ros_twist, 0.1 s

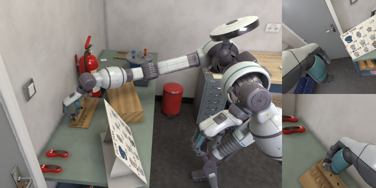R 1049 11 81, 0 0 -100, 97 22 0, 13, tips 22 41 153, 34 75 155, 9 74 155. L 417 593 383, 0 0 -100, -97 -26 0, 40, tips 21 -27 153, 30 -88 155, 6 -88 154. Base. Camera 721 1152 1006, -8 -83 -56, -100 7 3

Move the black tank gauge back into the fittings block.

right_twist: {linear: {x: 0.000, y: -0.001, z: -0.020}, angular: {x: 0.00, y: 0.00, z: 0.00}}
right_gripper: {position: 0.000}
right_thumb: {thumb_x: 0.000, thumb_y: 0.000, thumb_z: 0.000}
right_index: {index_x: 0.000, index_y: 0.000, index_z: 0.000}
right_middle: {middle_x: 0.000, middle_y: 0.000, middle_z: 0.000}
left_twist: {linear: {x: 0.000, y: 0.000, z: 0.000}, angular: {x: 0.00, y: 0.00, z: 0.00}}
left_gripper: {position: 0.041}
left_thumb: {thumb_x: 0.000, thumb_y: 0.000, thumb_z: 0.000}
left_index: {index_x: 0.000, index_y: 0.000, index_z: 0.000}
left_middle: {middle_x: 0.000, middle_y: 0.000, middle_z: 0.000}
cmd_vel: {linear: {x: 0.000, y: 0.000}, angular: {z: 0.00}}
